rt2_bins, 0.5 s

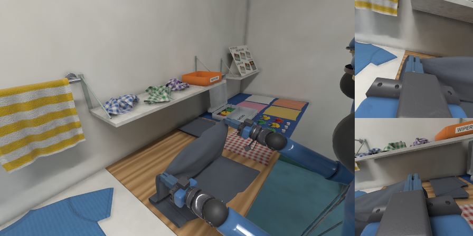R 495 -167 1039, 99 0 17, 0 -100 0, 4. L 549 233 939, 100 0 3, 0 -100 0, 3. Base. Camera 158 544 1408, 63 -66 -41, -74 -67 -6

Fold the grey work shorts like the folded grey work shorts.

0 121 128 125 129 129 128 247 125 128 126 128 132 128 238 128 128 128
